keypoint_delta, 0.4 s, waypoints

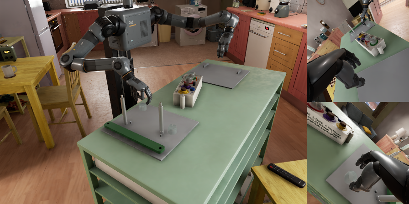R -91 579 1051, 1 100 -1, 87 -1 -49, 58, tips 16 9 124, 27 84 125, 6 84 125, -13 40 67. L 418 462 1402, 0 100 0, 49 0 87, 43, tips 16 -17 124, 26 -76 125, 6 -76 124, -13 -40 66. Base. Camera 1512, -3 49 87, 100 5 0

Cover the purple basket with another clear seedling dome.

R500521501505500499493501504t501502500i500499499m500497500r500500501 L500500500502500504498500496t500500500i500500500r500500499 B500500500
